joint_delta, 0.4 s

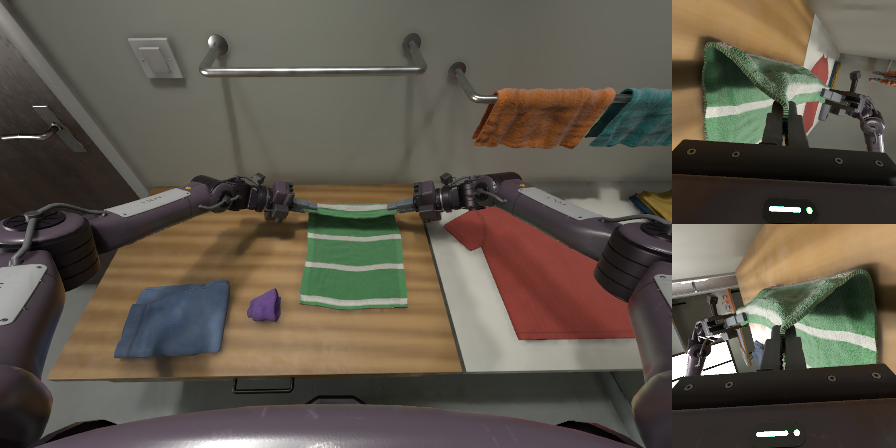R joints 67 39 -93 52 -29 51 -48, 639 -158 883, 19 87 -46, -9 -45 -89, 3. L joints 69 33 -100 58 -15 43 -34, 639 68 883, 18 -87 -45, 10 -44 89, 3. Torso joints 761. Base. Head 0 52. Camera 133 0 1464, 61 0 -79, 0 -100 0

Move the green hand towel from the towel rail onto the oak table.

R504506509510485493495497 L508507501512494496503497 T486 B500500500 E500500
